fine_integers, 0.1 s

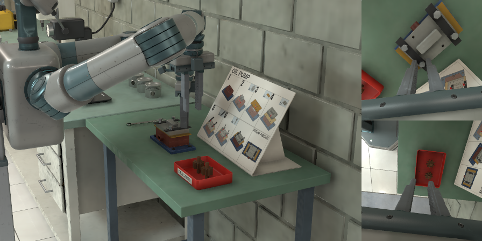R 480 -302 243, 0 0 -100, 100 0 0, 30. L 579 -30 92, 0 0 -100, 55 83 0, 21. Camera -249 -1834 756, 39 87 -31, 91 -41 0
48029,-30209,24337,22180,22196,30,2985,57874,-3038,9203,-9095,-30061,6,2096

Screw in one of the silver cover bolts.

48036,-30215,24343,22173,22191,14,2985,57917,-2977,9250,640,-31391,-4,2096
